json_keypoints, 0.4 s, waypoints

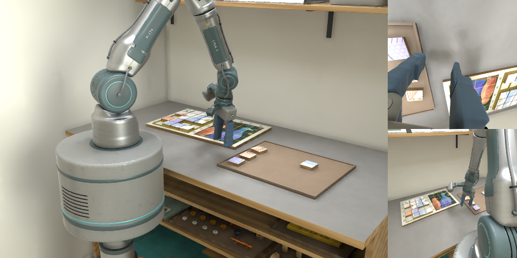R 418 -160 74, 9 20 -98, 42 88 22, 56. Base. Camera -933 -968 652, 78 53 -33, 56 -83 0
{"arm": {"points": [406.6, -183.1, 191.3, 402.0, -193.3, 65.9, 433.7, -125.9, 82.4]}, "base": [0.0, 0.0, 0.000]}

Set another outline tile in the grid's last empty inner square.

{"arm": {"points": [366.1, -270.6, 168.8, 364.3, -283.4, 43.5, 371.8, -209.1, 59.0]}, "base": [0.2, 0.1, 0.000]}
